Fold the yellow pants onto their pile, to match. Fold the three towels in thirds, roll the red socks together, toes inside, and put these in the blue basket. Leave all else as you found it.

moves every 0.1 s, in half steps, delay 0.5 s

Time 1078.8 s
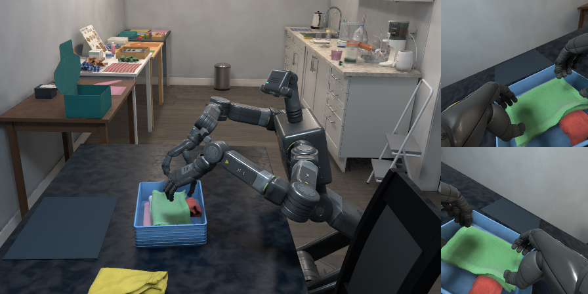C522 R463676622496596473401492486050t515515624i521579625m504579625r488580622l472582609e501640718 L469676585488596525599508513049t515485624i521421625m504421625r487421621l472418609e563658540

R509490522504500503500t500497500i500503500m500503500r500503500l500503500e502488514 L504486501498496502500t500503500i500498500m500498500r500498500l500497500
R511482542505498505500t500498500m500502500r500502500e501480533 L503476496494494501500t500502500
R513474555505496505500t500495500i500505500m500505500r500504500l501502500e501478545 L503470496492494501500t500504500i500496500m500496500r500496500
R515476555506496503500t500498500i500502500m500502500r500502500l500501500e501484545 L503470496492494501500t500502500i500498500m500498500r500498500l500499500
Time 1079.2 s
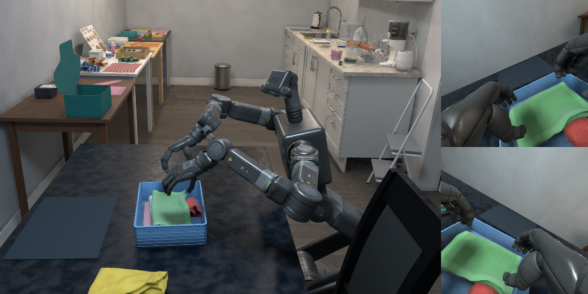C522 R462673622491596472402486486054t515512624i521581625m504581625r488582622l472584609e502638718 L468673585483596524598514513055t515488624i521418625m504418625r487418621l473416609e565658540

R516476553508496503500t500495500i500505500m500505500r500505500l500505499e503482541 L503470494492492501500t500505500i500495500m500495500r500495500l500499500
R516478551508496503500t500498500i500501500m500501500r500502500l500503500 L503472494492492501500t500502500i500498500m500498500r500498500l500498500
R514476551508496503500t500494500i500505500m500506500r500506500l500505499 L503472494492494501500t500506500i500494500m500494500r500494500l500494499
R514476553508496503500t500498500i500501500m500501500r500501500l500501500 L503472496492494499500t500502500i500498500m500498500r500498500l500497499
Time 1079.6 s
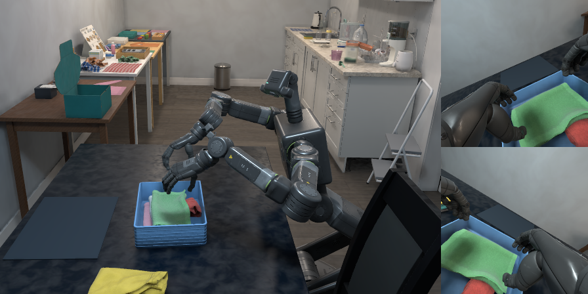C522 R464671627489596474402484485058t515510624i521584625m504583625r488584622l472586609e502636722 L468671584482596521598515515059t515490624i521417625m504416625r487416621l473413609e564658540

R516476553508496503500t500494500i500506500m500506500r500506500l500505498 L503470496492494501500t500506500i500494500m500494500r500494500l500495498
R516478553508496503500t500499500i500502500m500501500r500501500l500501500 L503472496492492501500t500503500i500498500m501498500r500498500l500498499
R516478553506496503500t500494500i500506500m500506500r500506500l500505498 L503472494492492501500t501506500i500494500m501494500r500494500l500495498
R516478553506496503500t500499500i500501500m500502500r500501500l500501500e511484544 L503472494492494501500t501503500i500498500m500498500r500498500l500498499
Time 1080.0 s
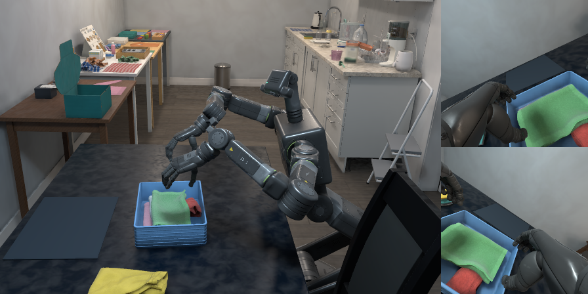C522 R466667638487597479403483482066t515506624i521588625m504587625r488588622l472591609e502632731 L468665583481597515597516519067t515494624i521412625m504412625r487412621l473411609e561657541

R516476553508496503500t501493500i500506500m500507500r500507500l500505498e516484541 L503472496492494501500t500506500i500494500m500494500r500494500l499495498
R516476553508496503500t501498500i500502500m500502500r500502500l500501499e518482541 L503470496492494501500t500503500i500498500m500497500r500497500l500497499
R516478551508496503500t500493500i500507500m500506500r500507500l500505497e516488541 L503472494492492499500t500505500i500494500m500494500r500494500l500495498
R514478553508496503500t500498500i500502500m500502500r500502500l500502499 L501474494492494499500i500497500m500497500r500497500l500498499
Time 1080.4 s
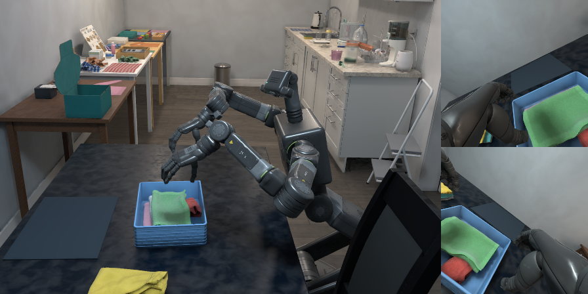C522 R469663648485597483404482478075t514502624i521592625m504592625r487593622l472594608e504630740 L468660581480598509596517523077t515499624i521407625m504407625r487407621l473406607e558655542

R514474553508496503500t500494499i500506499m500506500r500506500l500506497 L501470494492492501500t500505499i500496500m500495500r500495500l500497498
R516476553508496503500t500498500i500501500m501503500r500502500l500502499 L505472497492494501500i500498500
R516476553506496503500t500495499i500505499m501506500r500506500l500504498 L505470497492494501500t500505499i500496499m500495500r500495500l500496498
R514480549506496503500i500503499 L503472496494494501500
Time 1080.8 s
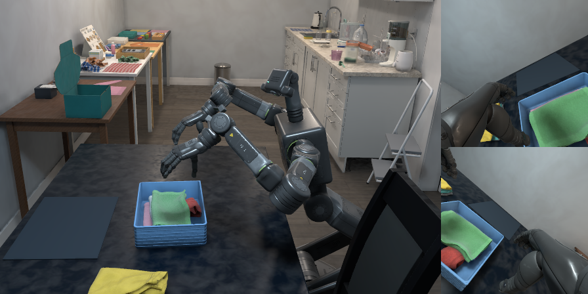C522 R472659659483598487405480475086t515496624i521597625m504597625r487598622l472597606e507627750 L469655580480598503595519526088t515505624i521402625m504402625r487402622l472401605e556653543

R509486532 L502482498l500499500
R504494515 L502490500498498500500l499500500
Ll499500500
Ll500499500
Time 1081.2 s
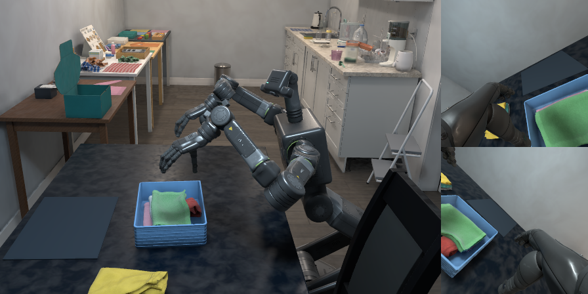C522 R474654669481598492407479471096t515491624i521603625m504602625r487603622l472602603e510625758 L469650578480598497593520530096t515510624i521397625m504397626r487396622l472398603e552651544

L502498502
hold
hold
hold
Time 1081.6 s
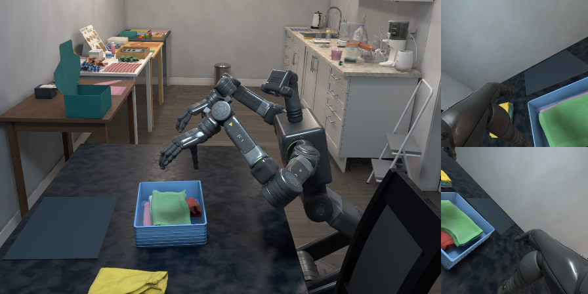C522 R475652675480598493407479469096t515488623i521602625m504606625r487607622l472604602e513625764 L469647577480598494593521532096t515512623i521395624m504394626r487393622l472396602e550650545

hold
hold
hold
hold
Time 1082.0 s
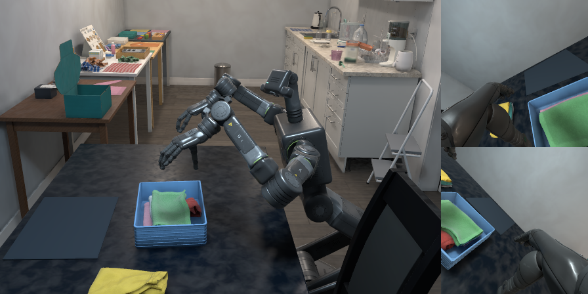C522 R475652675480598493407479469096t515488623i521602625m504606625r487607622l472604602e513625764 L469647577480598494593521532096t515512623i521395624m504394626r487393622l472397603e550650545

hold
hold
hold
hold
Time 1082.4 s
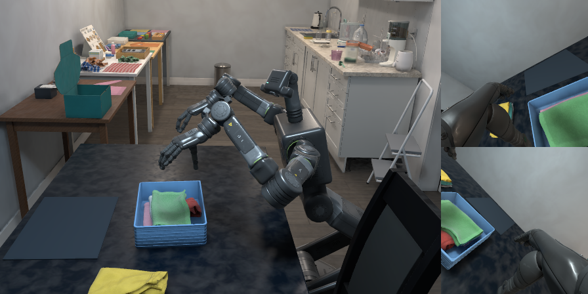C522 R475652674480598493407479469096t515488623i521602625m504606625r487607622l472604602e513625764 L469647577480598494593521531096t515512623i521395624m504394626r487393622l472397603e550650545

hold
hold
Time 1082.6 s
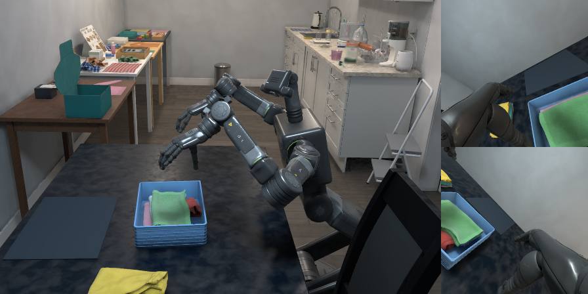C522 R475652674480598493407479469096t515488623i521602625m504606625r487607622l472604602e513625764 L469647577480598494593521531096t515512623i521395624m504394626r487393622l472397603e550650545

hold
hold
hold
hold
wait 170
done
